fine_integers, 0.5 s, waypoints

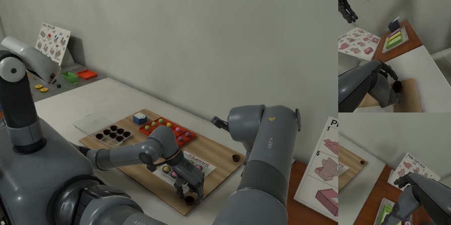R 481 -326 242, -1 0 -100, 99 -13 -1, 96, tips 17 -13 122, 29 106 123, 6 107 125, -18 107 121. L 442 -124 33, -1 0 -100, -42 91 0, 22, tips 17 -20 124, 26 -74 125, 6 -44 75, -13 -41 66. Camera -87 -590 750, 60 63 -49, 72 -69 -1
48128,-32571,24201,-23534,-20627,99,9600,1686,-1270,12194,2906,10597,12349,560,10700,12461,-1797,10679,12108,44163,-12361,3343,6777,-30612,-20,2162,1706,-2050,12371,2594,-7351,12490,560,-4372,7496,-1314,-4056,6649

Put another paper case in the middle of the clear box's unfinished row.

48132,-32558,24205,-23535,-20628,100,9600,1682,-1267,12195,2905,10593,12350,560,10697,12462,-1797,10676,12109,44166,-12358,3341,6778,-30612,-19,1154,1708,-2652,12375,2570,-6595,12494,560,-4372,7457,-1319,-4058,6628
